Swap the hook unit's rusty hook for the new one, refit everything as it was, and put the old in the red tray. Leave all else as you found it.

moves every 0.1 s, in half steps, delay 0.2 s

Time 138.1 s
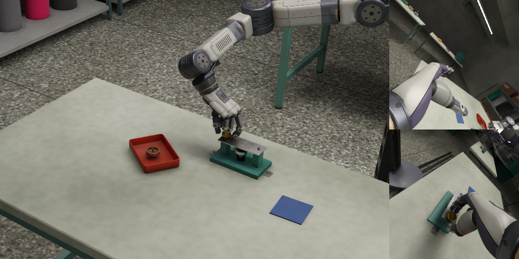C532 R535749652500600499592500460032t515524625i524570625m506570625r490540566l478539559e560691720 L683701552405500531531507595096t515512623i521394624m504394625r487393622l472396602e764738630

R502500496502436501500i500499500m500499500
R502498496502464501500t501512497i499494499m500494498r500500498l500500499
Rt502521493i498489497m500490496r500500497l501500497
Rt502523492i498489497m499489496
Rt501521493r500500497l501501497
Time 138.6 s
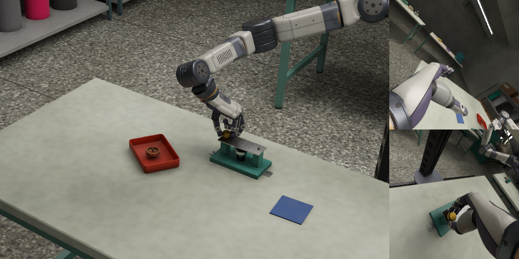C532 R535750651500600500600500500018t516531624i523563625m506564625r490540564l479539557e560698709 L683701552405500531531507595096t515512623i521394624m504394625r487393622l472396602e764738630

R502498501500502500500t501517495i499492498m500492498r500500497l501501497
R502500501500524500500t501515495i499493498m500494498e498486525
R501500503500552500500t501513496i499495498m501495498r500500497l500500498
R501500503500568500500t501511497i499497499m500496499l500500498
R499500502500564500500t501509498m500497499r500501497l500500498
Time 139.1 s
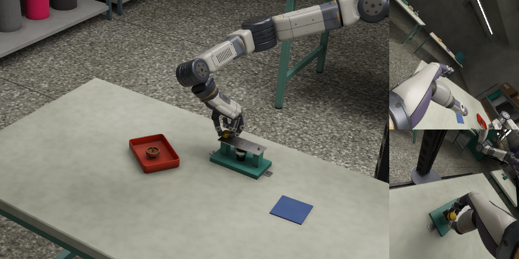C532 R535750651500600500599500483018t515530624i523563625m506563625r490540560l479540554e560695713 L683701552405500531531507595096t515512623i521394624m504394625r487393622l472396602e764738630

R500500500500552500500t502508498i500498500l500501498
R500500500500542500500
R501500498500538500500t502507498r499501499e504474536
R503500499500538500500l500501500e510508537
R502500501500540500500t502506498i500498499m500497499r499502499
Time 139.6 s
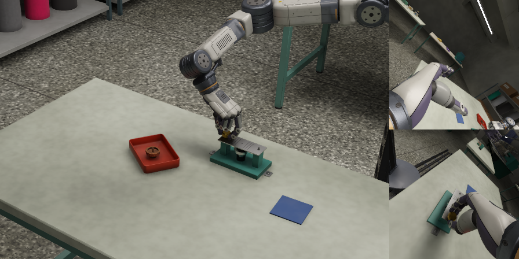C532 R535749651500600500581500442019t514530624i524564625m506564625r490541557l479541552e559685726 L683701552405500531531507595096t515512623i521394624m504394625r487393622l472396602e764738630

R502502501500556500500t502506499i500499500m500499500r500501500e532568553
R502502501500584500500t502508498m500498499
R501500503500606500500t502511498i499498500m500497499
R500500504499608502500t502511497i499498499r500501499
R500500500499604502500t502509498i499496499m500495499e541516563
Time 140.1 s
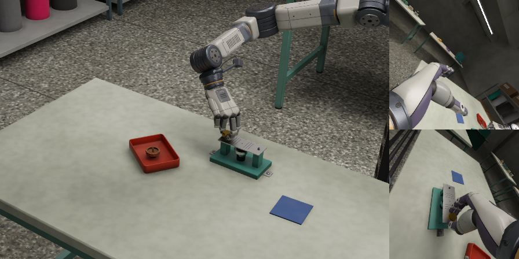C532 R535750651501600501534500406019t514530624i524563625m506564625r490542557l478542552e568699740 L683701552405500531531507595096t515512623i521394624m504394625r487393622l472396602e764738630

R502500501499598502500t502507499m500496499l500500499
R503500499500594500500
R503500499500592500500t502506499i500496499
R503502499500594500500t502505499i500497499r500499501l501500501
R503500499500598500500t502503499i500498499m500497499r500499502l501499502e494516478
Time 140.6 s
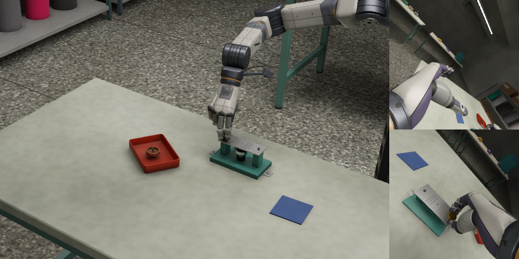C532 R535749651501600500451501413018t515531625i524564626m506565626r490543556l478542551e575702750 L683701552405500531531507595096t515512623i521394624m504394625r487393622l472396602e764738630

R501500498500606500500t502502499r500499503l501499503
R501502498502614501500t501501499m500498499r500499503l500499503
R502502496502614501500i499498500r500499503l500499503
R501500498502610501500t501502500e452480408
R500498500502588501500t501501500i500499500m500499500r500500499l500500499
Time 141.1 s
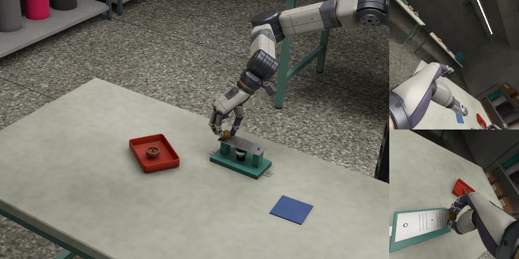C532 R536750651501600499401501487020t515530624i524564625m506565625r490542560l478540554e570705738 L683701552405500531531507595096t515512623i521394624m504394625r487393622l472396602e764738630

R499498502504560502500t501499500i500501499m500501500e480494444
R500500500502516501500t500497500i500504500m500503500
R500500500502472501500t500495500i500506500m500505500
R502500501501428498500t500493500i500507500m500507500r500500502l501500502e524508562
R501500503501400498500t500495500i500504500m500504500r500498503l501498503
